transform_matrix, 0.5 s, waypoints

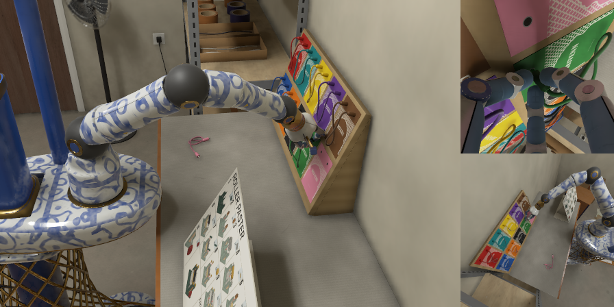R 720 141 180, 50 49 -71, -85 44 -29, 9, tips 0 -14 147, 12 5 149, -11 4 149. Base. Camera 327 -1026 963, 10 81 -57, 99 -12 -1
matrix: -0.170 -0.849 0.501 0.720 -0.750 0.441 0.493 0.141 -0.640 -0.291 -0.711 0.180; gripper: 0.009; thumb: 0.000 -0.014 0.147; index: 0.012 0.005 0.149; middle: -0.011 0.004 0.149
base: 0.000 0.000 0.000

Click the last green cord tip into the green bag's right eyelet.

matrix: -0.170 -0.847 0.503 0.723 -0.749 0.443 0.492 0.141 -0.640 -0.293 -0.710 0.179; gripper: 0.024; thumb: 0.000 -0.022 0.147; index: 0.019 0.010 0.147; middle: -0.020 0.010 0.148
